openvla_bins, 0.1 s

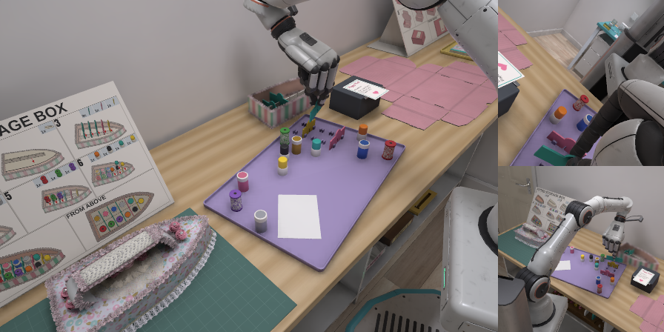R 186 -181 922, 13 80 59, 80 27 -53, 0, tips 21 56 176, 23 75 178, 9 62 90, -14 59 81, -31 59 73. Base. Camera 570, -5 -77 -64

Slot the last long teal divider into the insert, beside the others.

125 122 133 127 117 119 0 128 128 128 128 128 128 128 129 127 127 129 128 128 128 128 128 128 128
